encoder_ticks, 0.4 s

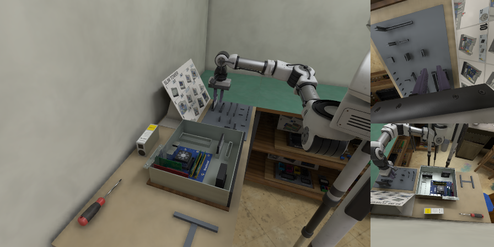R joints 64 101 -85 89 -79 95 -86, 762 -175 119, 0 0 -100, 93 37 0, 22. Torso joints 556. Base. Camera 228 666 623, 56 -61 -56, -73 -68 0
2778,3199,1085,3063,1152,3132,1072,22,556,0,0,2048

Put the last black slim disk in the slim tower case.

2684,3189,1051,2777,1114,3143,876,22,556,0,0,2048
